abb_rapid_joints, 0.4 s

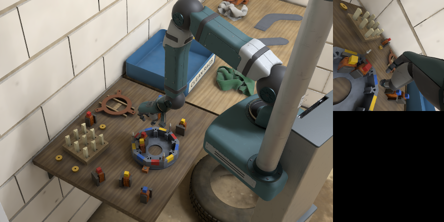R joints -7 69 113 -45 -18, 537 63 98, 13 -18 -98, 93 37 6, 15, tips 15 27 125, 16 67 125, 6 45 70. Torso joints 903. Base. Camera -327 785 1214, 53 -50 -68, -66 -75 5
MoveAbsJ [-7.1,69.0,113.5,-44.5,-18.5], vmax, fine, tool0;
g_MoveTo 14.5;
Set_thumb [15.4,26.6,124.6];
Set_index [15.5,67.4,125.5];
Set_middle [6.2,44.8,70.5];
Set_torso [903.0];
Set_base [0.0,0.0,0.0];

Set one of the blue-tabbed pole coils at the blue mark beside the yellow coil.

MoveAbsJ [3.4,72.4,105.1,-45.7,-41.0], vmax, fine, tool0;
g_MoveTo 14.3;
Set_thumb [15.5,26.6,124.8];
Set_index [15.7,67.1,125.4];
Set_middle [6.2,44.5,73.2];
Set_base [0.1,0.0,0.0];
